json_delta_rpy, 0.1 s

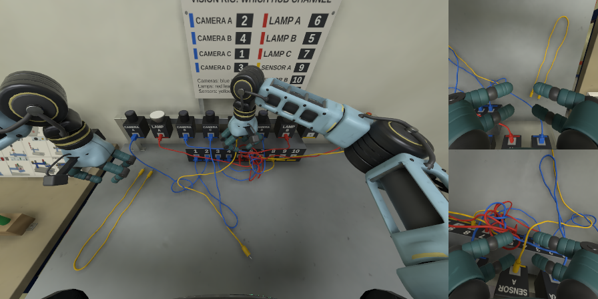R 491 -54 199, 1 0 -100, -29 96 0, 24, tips 19 -20 109, 19 20 109, -19 20 109, -19 -20 109. L 349 291 236, 0 -1 -100, 0 100 -1, 25, tips 19 21 109, 19 -21 109, -19 -20 109, -19 20 109. Base. Head 0 47. Camera 133 2 572, 68 0 -73, 0 -100 0

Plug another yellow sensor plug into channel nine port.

{"right": {"position": {"x": -18.5, "y": -2.9, "z": -1.4}, "rotation": {"roll": 0.2, "pitch": -0.1, "yaw": 8.2}, "grip": 0.23}, "left": {"position": {"x": 0.3, "y": -0.2, "z": -0.1}}, "base": {"forward": -0.3, "left": -0.1, "turn_left": 0.0}}
